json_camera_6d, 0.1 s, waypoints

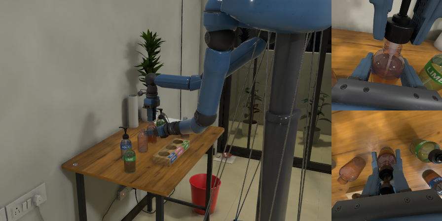R -80 44 1870, -1 95 30, 48 -26 84, 30. L -94 120 1903, -80 12 59, 55 -24 80, 60. Base. Camera 1500, 1 -95 -30
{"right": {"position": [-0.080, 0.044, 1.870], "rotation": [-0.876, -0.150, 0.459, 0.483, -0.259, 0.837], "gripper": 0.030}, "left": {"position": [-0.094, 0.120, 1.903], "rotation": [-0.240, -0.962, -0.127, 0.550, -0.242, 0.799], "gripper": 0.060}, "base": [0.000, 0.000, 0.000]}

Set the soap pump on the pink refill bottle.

{"right": {"position": [-0.080, 0.057, 1.874], "rotation": [-0.876, -0.150, 0.459, 0.483, -0.259, 0.837], "gripper": 0.000}, "left": {"position": [-0.095, 0.121, 1.904], "rotation": [-0.242, -0.962, -0.129, 0.549, -0.245, 0.799], "gripper": 0.050}, "base": [0.000, 0.000, -0.001]}
